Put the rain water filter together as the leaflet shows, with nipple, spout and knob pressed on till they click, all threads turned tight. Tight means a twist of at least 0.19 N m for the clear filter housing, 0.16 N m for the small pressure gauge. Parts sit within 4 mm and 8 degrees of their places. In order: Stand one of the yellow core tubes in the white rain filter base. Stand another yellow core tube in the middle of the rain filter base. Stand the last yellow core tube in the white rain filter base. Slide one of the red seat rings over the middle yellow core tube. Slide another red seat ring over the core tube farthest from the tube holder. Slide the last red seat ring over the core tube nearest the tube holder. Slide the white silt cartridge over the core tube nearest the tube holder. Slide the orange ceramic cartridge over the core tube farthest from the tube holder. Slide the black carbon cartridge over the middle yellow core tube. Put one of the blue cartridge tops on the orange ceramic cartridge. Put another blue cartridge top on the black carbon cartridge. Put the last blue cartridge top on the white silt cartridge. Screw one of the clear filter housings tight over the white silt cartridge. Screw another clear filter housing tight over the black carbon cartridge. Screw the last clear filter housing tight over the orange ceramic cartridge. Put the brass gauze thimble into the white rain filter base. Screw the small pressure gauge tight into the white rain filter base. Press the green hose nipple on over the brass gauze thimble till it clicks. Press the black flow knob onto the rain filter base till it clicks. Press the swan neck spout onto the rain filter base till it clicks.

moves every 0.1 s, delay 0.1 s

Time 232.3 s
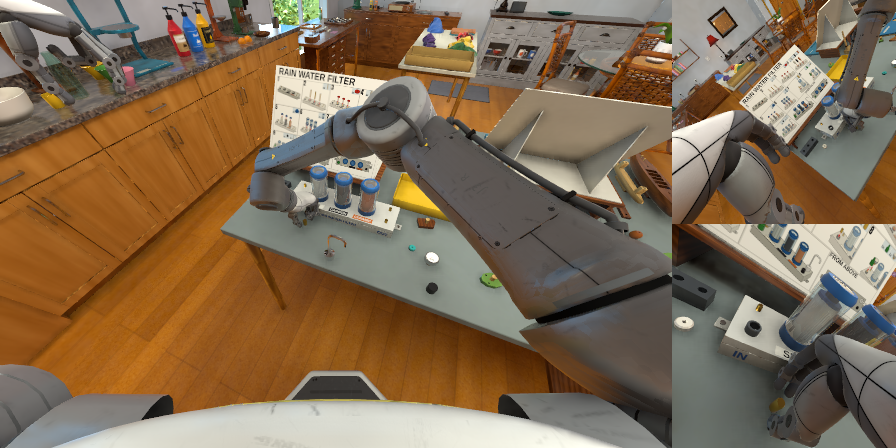C550 R473641374500600500564500577028t515528634i526573636m507573636r489543571e525540331 L387539364500600500430500429061t512488634i526410635m506410635r489457571e357507263 E500550

R501499499i499497499m500497499
Rt501510498i499494499m500494498r500500498
Rt500501500i500498500m500498500r500500501
Rt500502501i500497501m500497501r500500501
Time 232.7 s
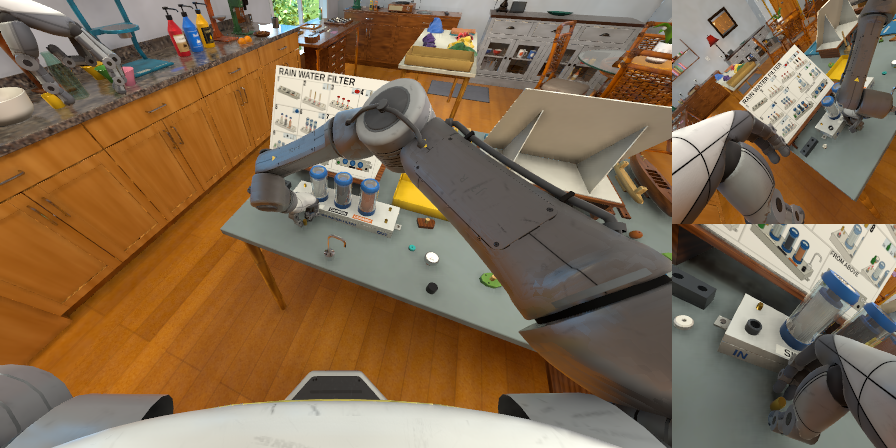C550 R473641374500600500564500577017t516534633i525567635m507567634r489544570e524541331 L387539364500600500430500429061t512488634i526410635m506410635r489457571e357507263 E500550

R501499499t500501501i500496501m500497501r500500501
Rt501504500i500495500m500495500
Rt501505500i500493500m500494500
Rt501505500i500493500m500494500
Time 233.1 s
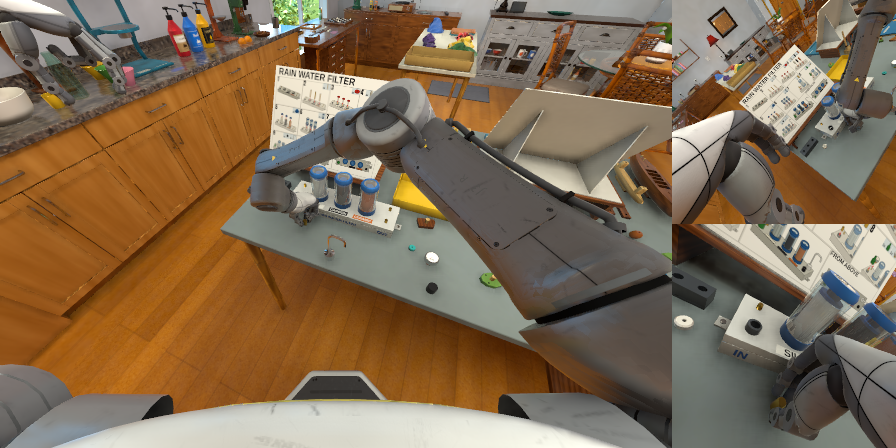C550 R473641374500600500564500577012t516535634i525563636m507563636r489543572e524541331 L387539364500600500430500429061t512488634i526410635m506410635r489457571e357507263 E500550

Rt501504500i500493499m500494499
Rt500502499i500497499m500498499
Rt501507497i499497498m500498498r500500498
Rt501509497i499498499r500500497
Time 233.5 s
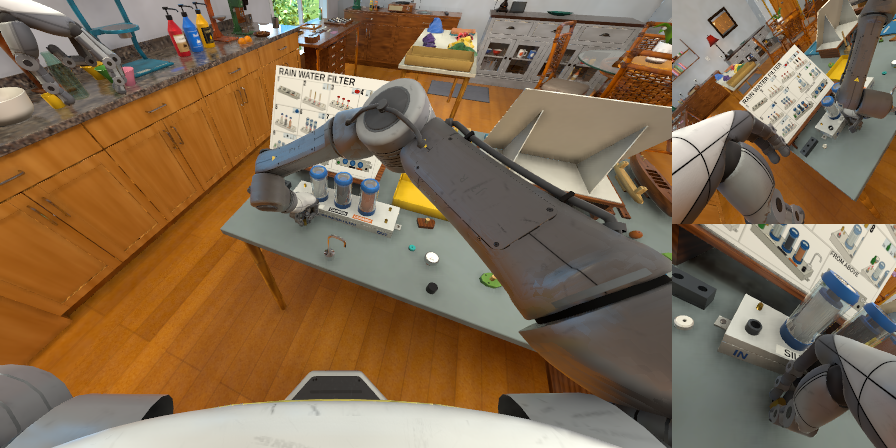C550 R473641374500600500564500577006t516537635i526558636m507560636r489543571e524541331 L387539364500600500430500429061t512488634i526410635m506410635r489457571e357507263 E500550

R501497499t501509498i499497499m499496499r500500497
R501485499t501507499i499496499m499495499r500500497
R501470499500499500500t500507498r500500497
R501457499500497500500t500507498m500496498r500500497e507469499
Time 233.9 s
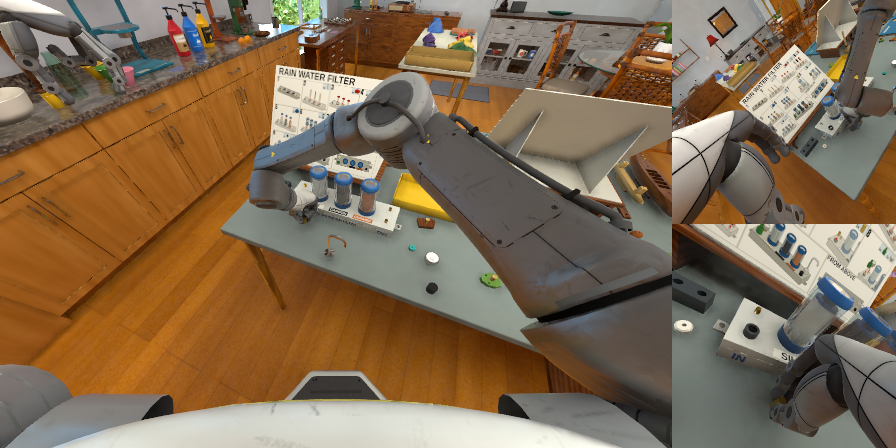C550 R473637374500600500564500577004t517538634i526559636m506560636r489544567e525539331 L387539364500600500430500429061t512488634i526410635m506410635r489457571e357507263 E500550

R501448499500495500500e510463498
R501444500500495500500t500507498r500501497e511461496
R501443500499495500500
R500443500499495500500
